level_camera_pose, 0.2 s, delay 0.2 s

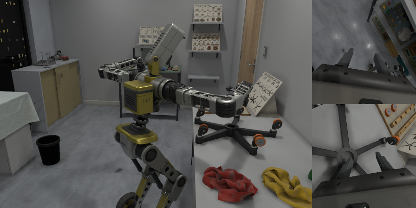R 484 484 1377, 2 82 57, 50 -50 71, 68. L -75 452 1967, 30 93 22, 60 0 -80, 62. Base. Camera 634, 0 31 95, 100 0 0
R621621594502582557550450571068 L481613742530593522560500420062 B500500500

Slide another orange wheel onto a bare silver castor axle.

R618621624510588546512453588068
